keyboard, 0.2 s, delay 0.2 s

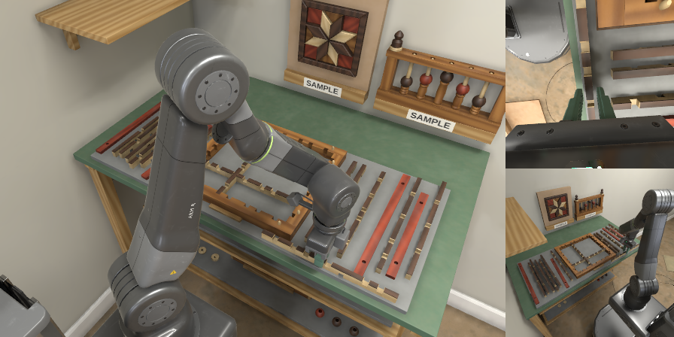R 152 795 532, 0 100 0, 53 0 85, 22. Base. Camera 1661, -1 69 72, 100 1 0

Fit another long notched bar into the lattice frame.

> f3
